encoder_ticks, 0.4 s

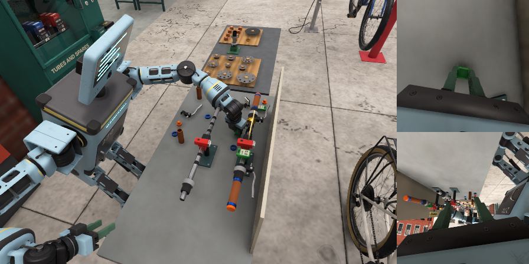R joints 101 105 -71 107 -33 79 82, 357 -432 229, 17 78 -60, -97 1 -25, 52. L joints 124 23 -121 57 -84 70 97, 680 292 39, 13 23 -97, 89 -45 1, 26. Torso joints 388. Base. Camera 798 -620 987, -25 65 -72, 95 30 -6
3194,3242,1245,3267,1673,2942,2977,52,3463,2311,669,2695,1087,2845,3153,26,388,0,0,2048

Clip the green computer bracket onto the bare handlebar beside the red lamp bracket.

3194,3243,1245,3268,1674,2942,2977,52,3475,2315,671,2709,1088,2854,3158,0,388,0,0,2048
